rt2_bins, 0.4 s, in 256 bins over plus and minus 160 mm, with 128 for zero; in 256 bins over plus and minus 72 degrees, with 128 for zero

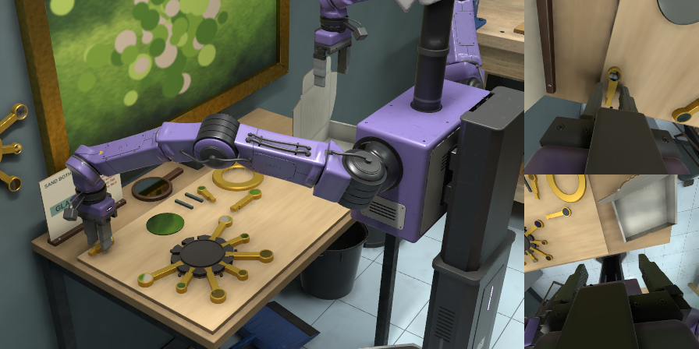R 350 -80 334, 0 0 -100, 0 -100 0, 94. L 607 504 38, -1 0 -100, -99 -13 1, 32. Base. Camera -540 1318 1035, 53 -67 -52, -78 -62 -1

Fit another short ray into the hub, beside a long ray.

0 128 128 128 128 128 128 0 128 128 124 128 128 128 169 128 128 128
